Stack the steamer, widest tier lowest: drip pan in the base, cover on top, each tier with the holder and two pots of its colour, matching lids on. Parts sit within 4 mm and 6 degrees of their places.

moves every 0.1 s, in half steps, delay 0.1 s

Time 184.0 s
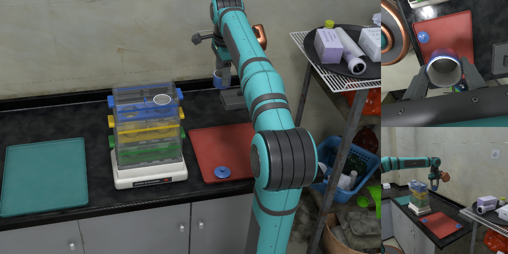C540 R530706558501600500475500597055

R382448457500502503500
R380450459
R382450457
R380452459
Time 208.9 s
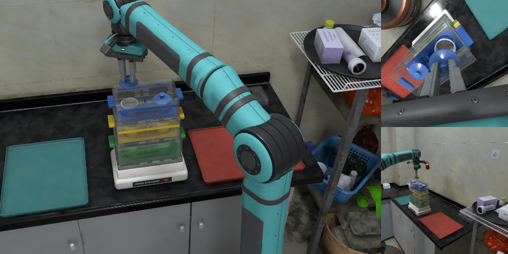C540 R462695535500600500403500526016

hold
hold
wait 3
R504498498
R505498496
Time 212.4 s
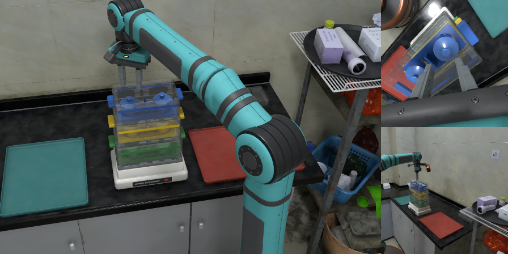C540 R466698538500600500404500529038

R591496588500526500500
R593520589501528498500
R593534589501528498500
R591544588501528498500
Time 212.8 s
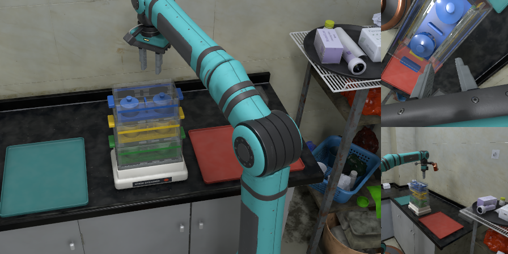C540 R480696553499600500410500543038

R590550587501526498500
R588556585501526498500
R588558583501526498500
R585562583500526500500
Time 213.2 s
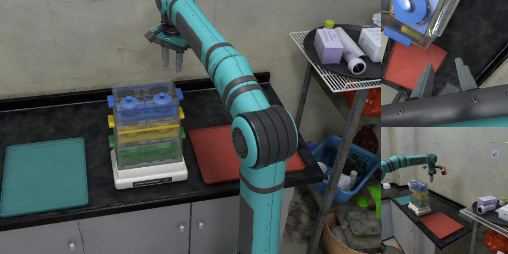C540 R495704568500600500418500557038

R586562581500526500500
R585562583501526498500
R586562581501526498500
R585560583501524498500
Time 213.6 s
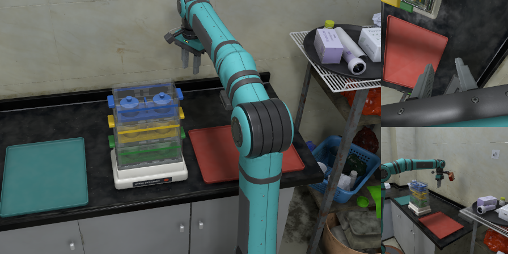C540 R510715583499600499428500570038

R586560581501524498500
R585560583501524498500
R585560580501526498500
R583560582502526501500
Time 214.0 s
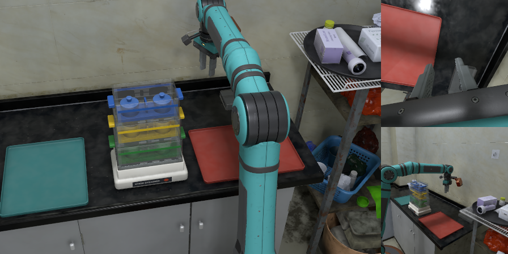C540 R524726598500600499439500580038

R585560583502526501500
R585560583501526498500
R586560581501526498500
R585560580501524498500
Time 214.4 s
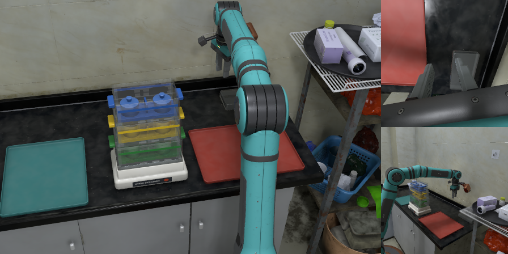C540 R539737613499600500453500588038

R583564579500524500500
R579570578500524500500
R575576573500524500500
R565584563501520498500
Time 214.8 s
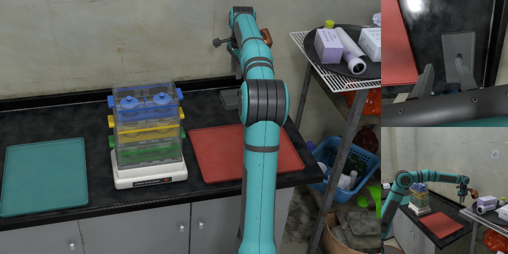C540 R553749627499600499467501594038

R553588549501516498500
R534578531
R519558517
R508534506
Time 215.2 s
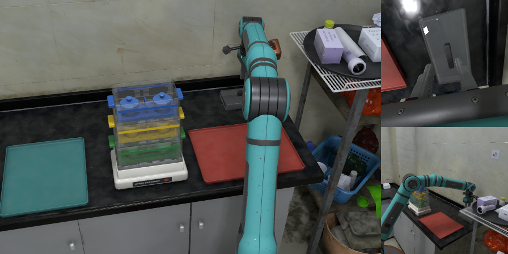C540 R563764637500600499477501597038

hold
hold
hold
hold
hold
